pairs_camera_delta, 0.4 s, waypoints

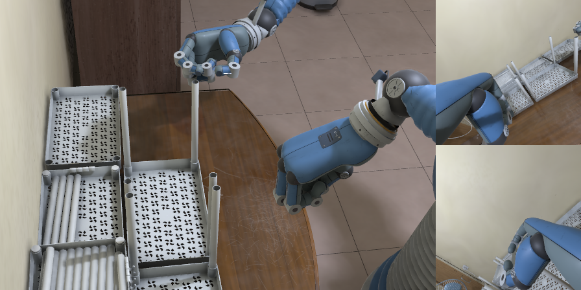R -22 -169 1658, 0 67 -74, -100 -2 -2, 11, tips 30 48 176, 32 101 178, 11 70 119, -18 64 106. L 168 111 1363, -4 74 67, 99 -7 13, 0, tips 37 -70 129, 32 -76 198, 10 -70 120, -18 -65 106. Camera 1978, 4 -75 -67

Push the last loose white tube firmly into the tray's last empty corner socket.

R: position x=+0 y=+7 z=-4 rotation rx=-0.4 ry=-0.3 rz=+0.1 grip=+1 thumb thumb_x=+0 thumb_y=+0 thumb_z=+0 index index_x=+0 index_y=+0 index_z=+0 middle middle_x=+0 middle_y=+0 middle_z=+0 ring ring_x=+0 ring_y=+0 ring_z=-1 | L: position x=+0 y=+0 z=+0 rotation rx=+0.1 ry=+0.4 rz=+0.7 thumb thumb_x=+1 thumb_y=-1 thumb_z=+0 index index_x=+0 index_y=+0 index_z=+0 middle middle_x=+0 middle_y=+0 middle_z=+0 ring ring_x=+0 ring_y=+0 ring_z=+0
